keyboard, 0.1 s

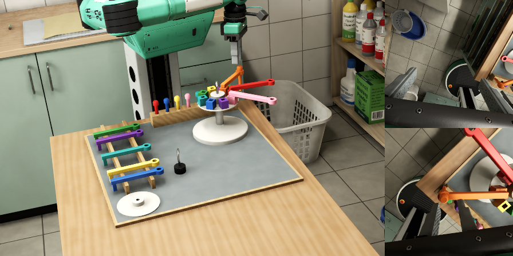R 72 746 1885, -3 100 -7, -30 -8 -95, 30. L 373 556 1897, 0 100 0, -90 0 -44, 110. Base. Camera 1794, -4 46 89, 100 9 0

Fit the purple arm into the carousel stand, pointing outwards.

R> a12 r2 s7 e10
